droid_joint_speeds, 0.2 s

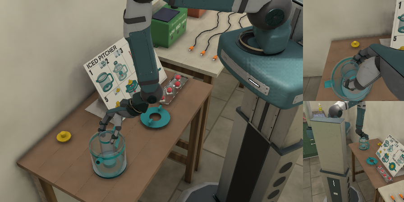R joints 25 72 117 -52 70, 502 -166 158, 59 35 -73, 24 -94 -26, 49, tips 12 15 124, 22 77 125, 4 80 125. Torso joints 935. Base. Camera 678 581 974, -32 -68 -65, -91 43 0

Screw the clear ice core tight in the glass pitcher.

[0.01, 0.12, 0.01, -0.32, 0.22, 0.49, -0.009, -0.041, 0.005, 0.001, 0.023, 0.004, 0.002, 0.020, 0.002, 0.000, 0.000, 0.000, 0.00]
